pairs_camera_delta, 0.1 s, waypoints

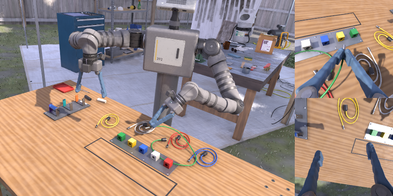R -271 -28 1109, -9 89 44, 96 19 -20, 124. L 27 130 1148, -75 66 -2, -41 -44 80, 0. Camera 712, 9 -89 -44

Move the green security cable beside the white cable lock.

R: position x=+0 y=+0 z=+0 | L: position x=+17 y=-81 z=-48 rotation rx=+1.3 ry=-5.2 rz=-4.3 grip=-1
